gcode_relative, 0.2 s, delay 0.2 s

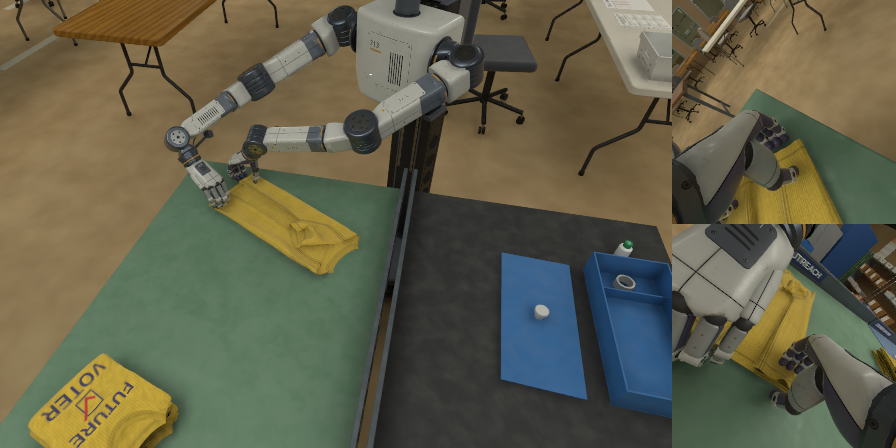R 649 -262 816, 0 8 -100, -6 100 8, 40, tips 15 19 124, 21 74 125, 4 75 125, -13 75 122, -27 77 109. L 512 -269 816, 0 4 -100, -6 100 4, 40, tips 15 -19 124, 21 -74 125, 4 -74 125, -12 -75 122, -28 -77 110. Camera 1187 727 1769, -52 -46 -71, -66 75 0

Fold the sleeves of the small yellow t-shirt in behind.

T1 G91 G1 X-0.2 Y2.1 Z0.2 A-0.5 B0.3 C0.0 S27.0
T1 M100 (thumb) 0.0 1.9 0.1
T1 M100 (index) 0.0 -3.1 0.0
T1 M100 (middle) 0.0 -3.7 0.0
T1 M100 (ring) 0.0 -4.2 0.0
T1 M100 (little) 0.0 -4.2 0.0
T2 G91 G1 X0.0 Y1.8 Z0.1 A0.0 B0.0 C0.0 S26.9
T2 M100 (thumb) 0.0 -1.5 0.1
T2 M100 (index) 0.0 3.2 0.0
T2 M100 (middle) 0.0 3.6 0.0
T2 M100 (ring) 0.0 4.2 0.0
T2 M100 (little) -0.1 3.5 0.0
